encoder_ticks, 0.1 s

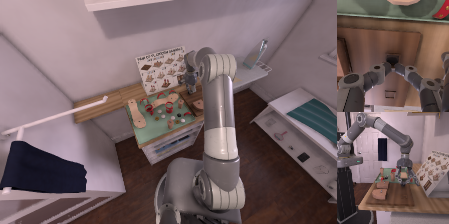R joints -11 49 0 72 -26 68 -39, 732 101 58, 4 -10 -99, 82 58 -3, 3, tips 0 -15 175, 30 99 175, 0 12 178, -30 100 175. Torso joints 814. Camera 11 167 757, 56 9 -82, 15 -99 0
1924,2610,2052,2871,1751,2817,1608,3,0,-15,175,30,99,175,0,12,178,-30,100,175,814

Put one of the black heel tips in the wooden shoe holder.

1924,2613,2052,2874,1753,2809,1611,0,0,-7,172,30,99,175,0,-2,172,-30,99,175,814
